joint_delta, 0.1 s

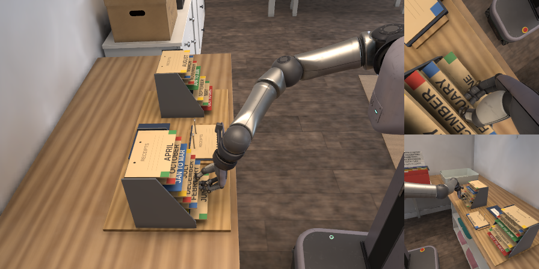R joints 76 1 87 69 54 72 69, 579 123 849, 88 9 -47, -47 -4 -88, 11, tips 12 28 104, 20 51 105, 5 51 105, -8 34 55. Torso joints 762. Base. Camera 433 758 1561, 15 -76 -64, -99 -14 -6

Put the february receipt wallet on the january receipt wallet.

R500501500501499500501492t500504500i500496500m500496500r500500500 B500500500
